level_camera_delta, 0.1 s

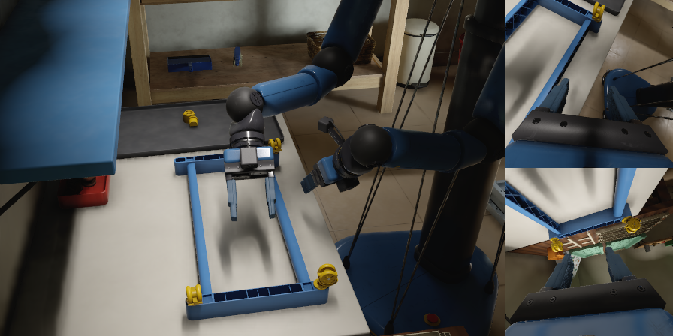R -1 659 818, 7 58 -81, 100 -4 6, 60. L 151 705 982, -28 77 58, 90 -1 44, 71. Base. Camera 801, 0 56 83, 100 0 0

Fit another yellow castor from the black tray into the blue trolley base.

R457494543504513472503 L486503509500508501500 B500500500
